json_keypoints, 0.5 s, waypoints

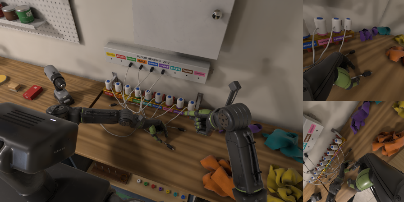R 437 -283 309, 25 87 -43, 38 -50 -78, 16, tips 15 25 124, 15 69 125, 6 43 74, -10 40 66, -21 39 60. L 497 -176 25, -29 -65 -70, -92 39 1, 15, tips 15 -26 125, 15 -69 125, 6 -43 74, -10 -40 66, -22 -39 60. Base. Camera -59 -299 875, 66 22 -72, 33 -94 1
{"right": {"points": [406.5, -386.8, 360.4, 430.0, -273.9, 322.7, 443.5, -291.8, 294.8], "thumb": [14.8, 25.2, 123.9], "index": [15.1, 68.5, 125.2], "middle": [6.1, 43.4, 73.7], "ring": [-9.6, 40.3, 66.0], "little": [-21.3, 39.3, 59.8]}, "left": {"points": [531.1, -97.7, 109.1, 480.6, -169.1, 25.0, 513.1, -182.9, 24.7], "thumb": [15.4, -25.6, 124.8], "index": [15.3, -68.7, 125.3], "middle": [6.3, -43.3, 73.8], "ring": [-10.0, -40.0, 65.8], "little": [-21.6, -38.9, 59.9]}, "base": [0.0, 0.0, 0.000]}

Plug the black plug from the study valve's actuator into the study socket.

{"right": {"points": [406.5, -385.3, 360.1, 430.0, -272.3, 322.5, 443.6, -290.2, 294.5], "thumb": [14.3, 24.6, 123.9], "index": [14.9, 68.2, 125.2], "middle": [5.7, 43.9, 73.7], "ring": [-9.6, 40.3, 65.5], "little": [-21.1, 39.3, 59.8]}, "left": {"points": [526.7, -99.9, 113.1, 476.1, -171.2, 29.1, 508.7, -185.1, 28.7], "thumb": [15.3, -25.7, 124.8], "index": [15.2, -68.3, 125.3], "middle": [6.2, -43.4, 74.1], "ring": [-10.0, -39.9, 65.7], "little": [-21.4, -38.8, 60.0]}, "base": [0.1, 0.0, 0.000]}
